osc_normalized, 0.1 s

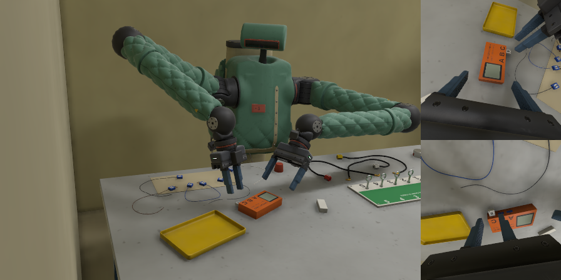R 798 -381 63, 30 17 -94, -49 87 0, 34. L 792 -232 70, 34 -60 -72, -88 -47 -3, 96. Camera 1794 -761 592, -90 27 -34, 27 96 4

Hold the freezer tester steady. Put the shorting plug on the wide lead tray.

[0.000, 0.000, 0.000, 0.000, 0.000, 0.000, 0.39, -0.004, -0.002, -0.002, -0.011, -0.003, 0.017, -0.75]
